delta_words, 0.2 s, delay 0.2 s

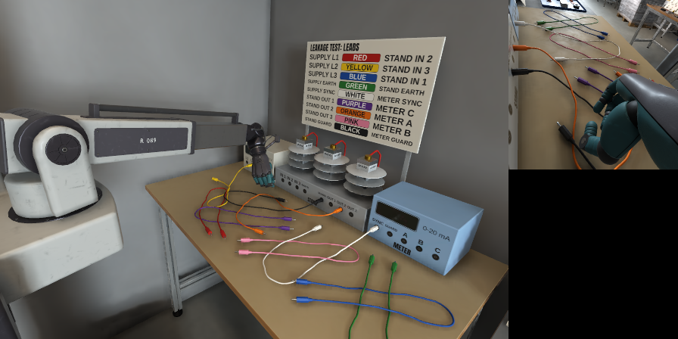R 78 484 1002, 38 92 3, -9 7 -99, 3, tips 17 32 104, 18 64 105, 7 37 87, -8 31 78, -18 32 70. Base. Camera 557, 0 38 92, 100 -1 0

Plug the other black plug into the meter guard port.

R right 1 near 1 tipaway 0 close 1i500500500m500500500r500500500l501501500 B516537500
